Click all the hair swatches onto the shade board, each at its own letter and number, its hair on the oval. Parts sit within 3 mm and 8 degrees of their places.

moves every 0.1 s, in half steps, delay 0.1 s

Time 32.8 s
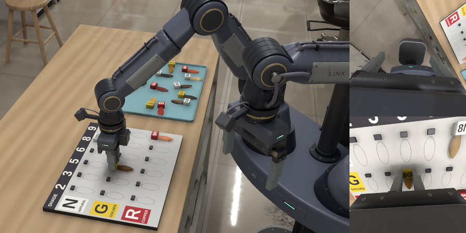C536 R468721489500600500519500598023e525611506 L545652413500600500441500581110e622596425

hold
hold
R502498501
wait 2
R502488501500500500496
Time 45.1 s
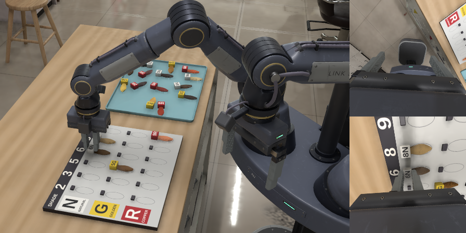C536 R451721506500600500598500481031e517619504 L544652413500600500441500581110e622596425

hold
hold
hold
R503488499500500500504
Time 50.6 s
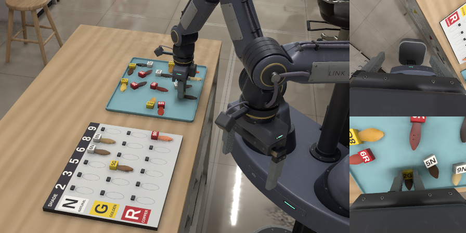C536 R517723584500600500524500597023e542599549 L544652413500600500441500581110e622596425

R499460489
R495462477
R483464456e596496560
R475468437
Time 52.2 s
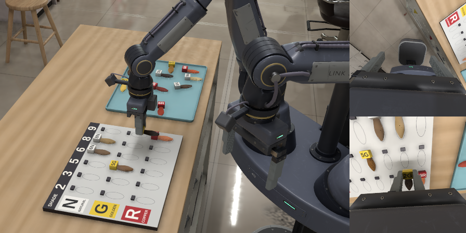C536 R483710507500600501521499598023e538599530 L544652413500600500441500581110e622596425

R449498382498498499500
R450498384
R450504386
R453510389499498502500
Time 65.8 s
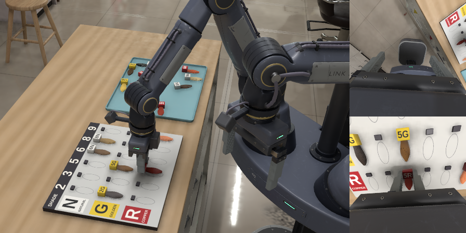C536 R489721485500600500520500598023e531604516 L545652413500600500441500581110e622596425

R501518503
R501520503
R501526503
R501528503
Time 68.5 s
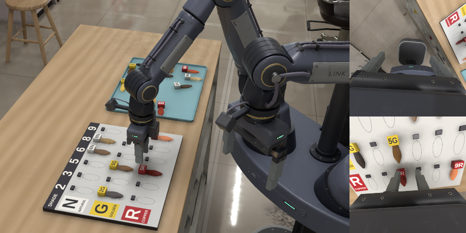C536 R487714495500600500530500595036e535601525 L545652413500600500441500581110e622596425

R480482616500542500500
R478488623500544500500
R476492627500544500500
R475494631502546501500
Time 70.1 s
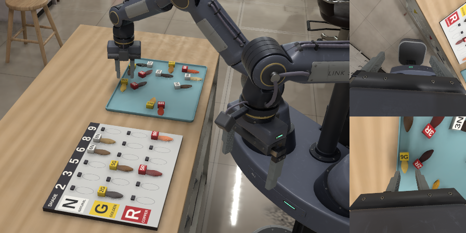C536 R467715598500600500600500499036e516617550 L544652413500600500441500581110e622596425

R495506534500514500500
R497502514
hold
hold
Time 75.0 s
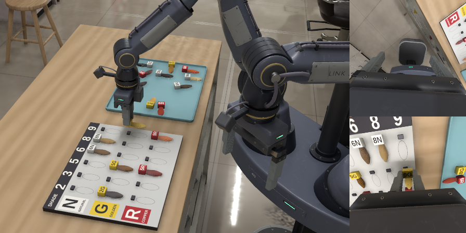C536 R476715528500600500520500598023e532602537 L544652413500600500441500581110e622596425

R503512497
hold
R502500501
hold
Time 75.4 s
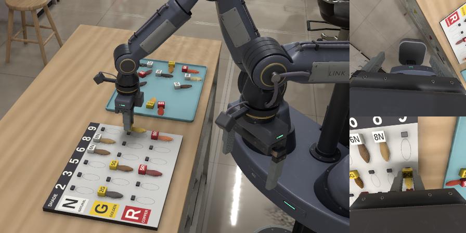C536 R476717527500600500519500598023e531603536 L544652413500600500441500581110e622596425

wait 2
R502506501
R502516501
R502518501
R503516499
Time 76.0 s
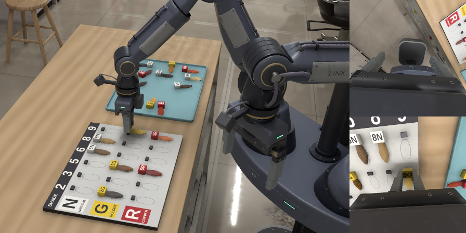C536 R476719527500600500519500598023e530604536 L544652413500600500441500581110e622596425

R503516499
R502518501
R502520501
R502526501
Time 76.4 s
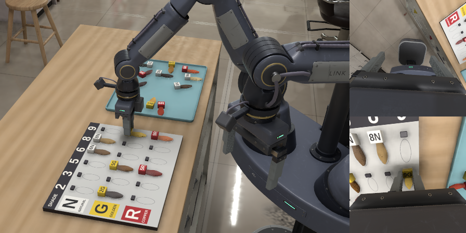C536 R476721527500600500519500598023e528605535 L545652413500600500441500581110e622596425

R502528501
hold
hold
R502512501
R502498501
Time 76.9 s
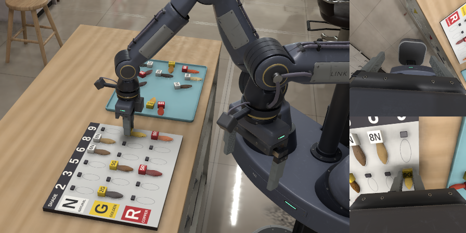C536 R476721527500600500519500598023e528605535 L545652413500600500441500581110e622596425

R502494501
hold
hold
hold
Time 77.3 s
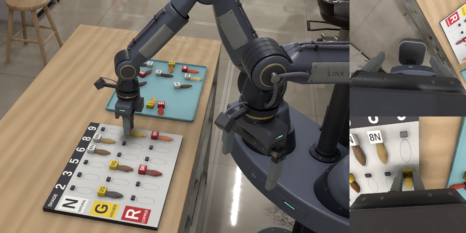C536 R476721527500600500519500598023e529605535 L544652413500600500441500581110e622596425

R502494501500500500513
hold
hold
hold
hold
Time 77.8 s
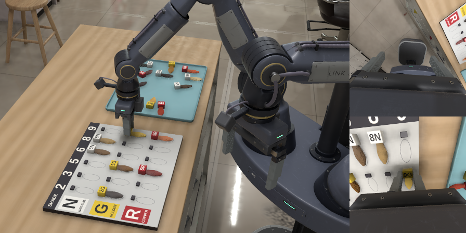C536 R476721527500600500519500598036e529604535 L544652413500600500441500581110e622596425

R503500499
hold
hold
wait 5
R502488501
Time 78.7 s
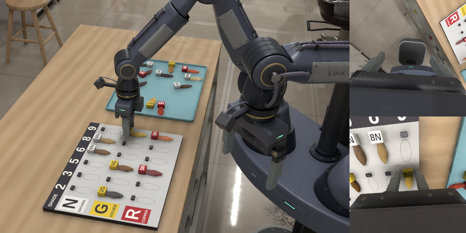C536 R476721527500600500519500598036e529604535 L544652413500600500441500581110e622596425

R503478503
R503472511500496500500
R501472522500490500500
R501474542500484500500
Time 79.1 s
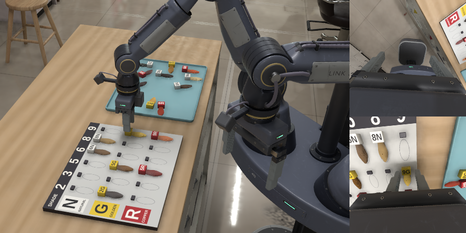C536 R476716530500600500516500599036e532603538 L545652413500600500441500581110e622596425

R502478564500478500500
R502480589500468500500
R501482606500462500500
R501488612500458500500
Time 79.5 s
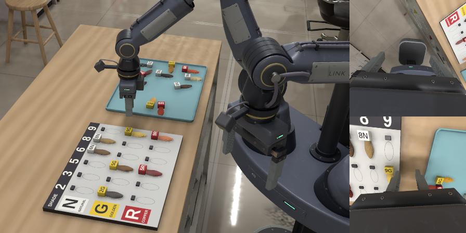C536 R476712547500600500494500600036e535602545 L545652413500600500441500581110e622596425

R501492616500456500500
R501498616500456500500
R501504618502456501500
R502510614502456501500
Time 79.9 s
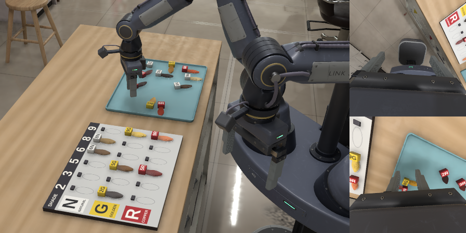C536 R476711572500600500463500593036e534604551 L544652413500600500441500581110e622596425

R502514608500460500500
R502516596500464500500
R501514578502470501500
R502510549501480503500
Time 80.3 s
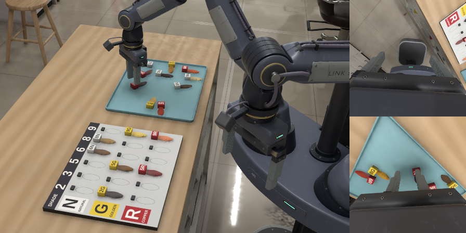C536 R475715593501600500440501580036e528610557 L544652413500600500441500581110e622596425

R501506528501488503500
R502502513
R503500503
R502498501500500500500
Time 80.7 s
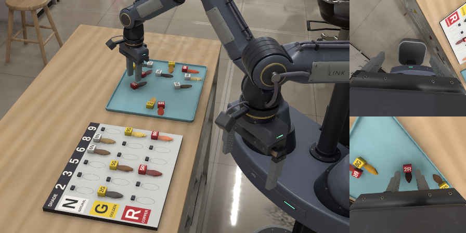C536 R475716596500600500436500577036e527611559 L544652413500600500441500581110e622596425

hold
R503498499
R503500499
R503512499
R503526499
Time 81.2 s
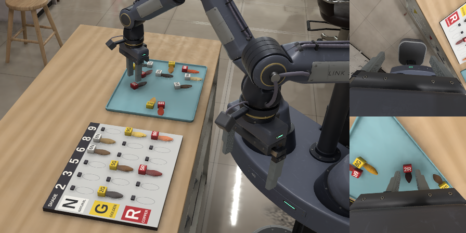C536 R475716596500600500436500577036e527612559 L544652413500600500441500581110e622596425

R503534499
R503530499
R503522499
R502514501
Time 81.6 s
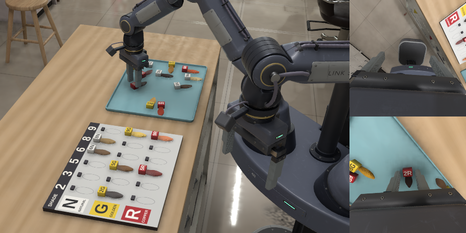C536 R475723596500600500436500577036e524614560 L544652413500600500441500581110e622596425

hold
R503500499
hold
R503498499500500500464
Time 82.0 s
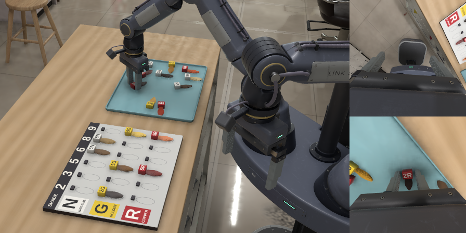C536 R475725596500600500436500577036e523615560 L544652413500600500441500581110e622596425

hold
hold
hold
hold
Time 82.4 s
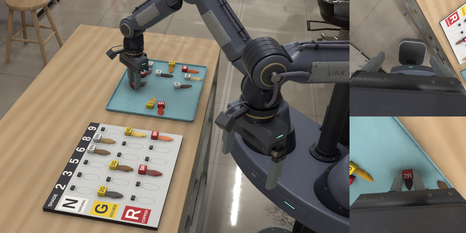C536 R475725596500600500436500577023e523615560 L544652413500600500441500581110e622596425

hold
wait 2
R502482501
R503464499
R504458489
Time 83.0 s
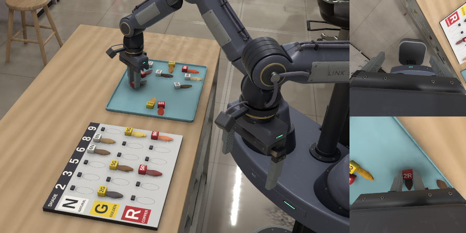C536 R475721596500600500436500577023e525613560 L544652413500600500441500581110e622596425

R504460474500504500500
R506462449500510500500
R507464429500514500500
R508470401500518500500
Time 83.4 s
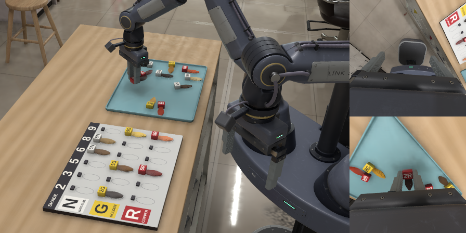C536 R476713586500600500441500580023e531607555 L544652413500600500441500581110e622596425

R510476383500522500500
R512482369500524500500
R512488365498526499500
R511494367498526499500
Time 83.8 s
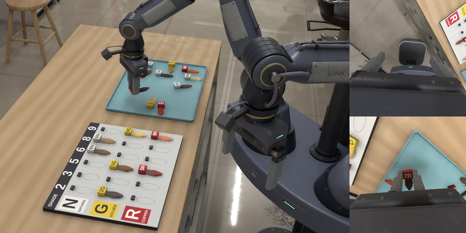C536 R478710560500600501455499589023e538602550 L544652413500600500441500581110e622596425

R511496367498526499500
R512498363500526500500
R512498365500526500500
R511498367498526499500
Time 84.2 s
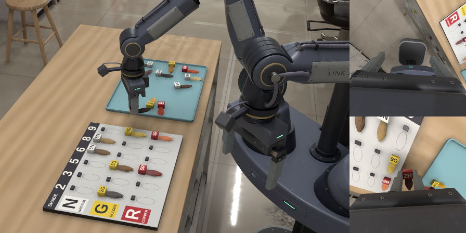C536 R479710531500600501473499596023e538600544 L544652413500600500441500581110e622596425

R511498367498526499500
R511498367500526500500
R511498367499526502500
R511498367497526501500e483508425
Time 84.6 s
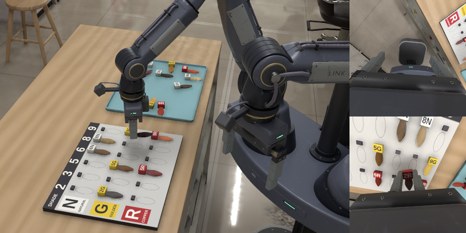C536 R481709502500600501491499600023e534601533 L544652413500600500441500581110e622596425

R512500365498526499500
R511504371500524500500
R510510375500524500500
R508516395497520501500
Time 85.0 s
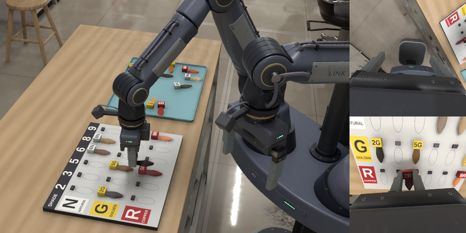C536 R483711474500600501510499600023e531605514 L545652413500600500441500581110e622596425

R507520416497516501500
R506524443497510501500
R504524468500506500500
R503518484
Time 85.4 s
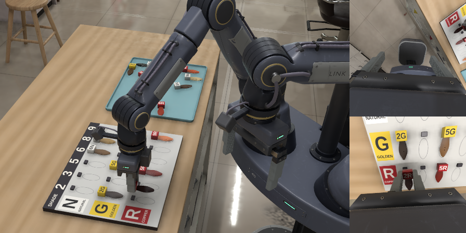C536 R484716460500600500518500598023e529610504 L545652413500600500441500581110e622596425

R501512496
hold
hold
hold
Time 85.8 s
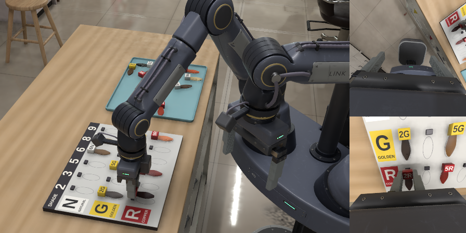C536 R484718459500600501518499598023e528610502 L545652413500600500441500581110e622596425

hold
hold
hold
R501498503
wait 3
R502508501
R502516501
R501520503
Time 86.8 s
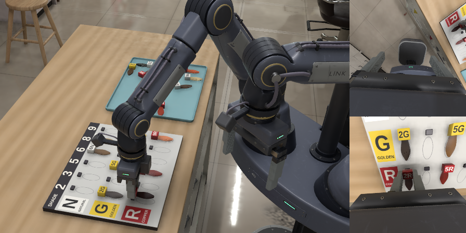C536 R484719460500600501518499598023e528611502 L545652413500600500441500581110e622596425

R499518502
R502516501
R502518501
R502522501
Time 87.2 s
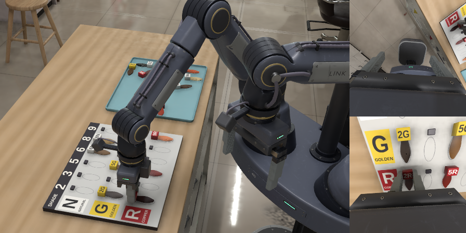C536 R484722460500600500518500598023e527612501 L545652413500600500441500581110e622596425

R502528501
R501530503
hold
hold
R501512503
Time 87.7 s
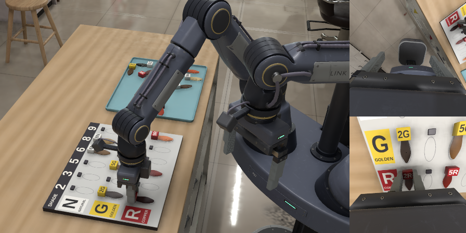C536 R484722460500600500518500598023e526613501 L545652413500600500441500581110e622596425

R501498503
R501496503
hold
hold
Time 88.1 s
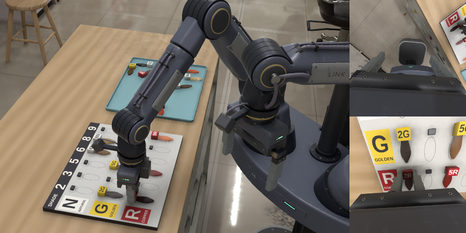C536 R484722460500600500518500598023e527612501 L544652413500600500441500581110e622596425

R502494501
R502494501500500500513
hold
hold
hold
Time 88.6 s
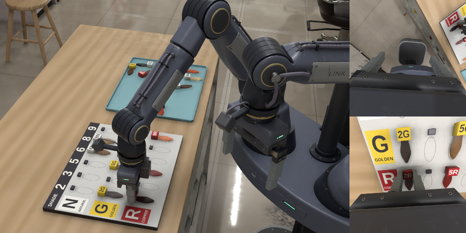C536 R484722459500600500519500598028e527612501 L545652413500600500441500581110e622596425

hold
R501500503
hold
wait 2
R502488501
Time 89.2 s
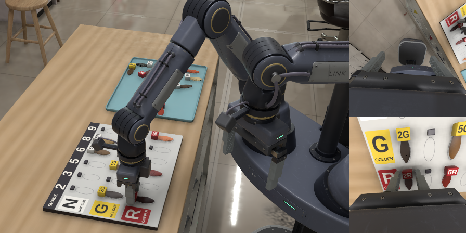C536 R484722460500600500519500598036e527612501 L545652413500600500441500581110e622596425

R503474503
R504468512
R507470523
R510472546500496500500
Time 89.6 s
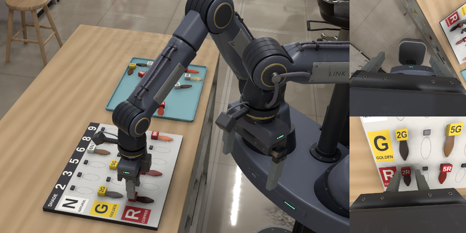C536 R485716462500600500519500598036e529609505 L545652413500600500441500581110e622596425

R516476566500494500500
R521478594500492500500
R525482609500492500500
R525486620500490500500
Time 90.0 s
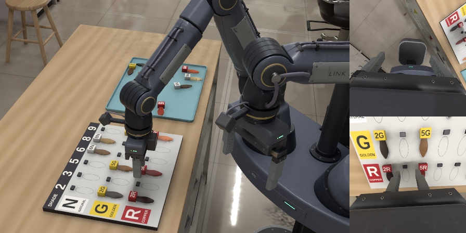C536 R488712480500600500513500599036e534602519 L545652413500600500441500581110e622596425

R526492625500490500500
R526496623500490500500
R528498623500490500500
R529498621503490499500
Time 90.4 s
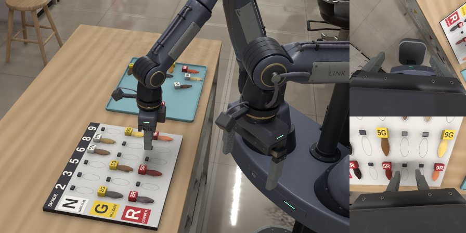C536 R494711507500600499505501600036e542598538 L545652413500600500441500581110e622596425

R528498623503490499500
R528498625502490501500
R528500625500490500500
R527500627500490500500
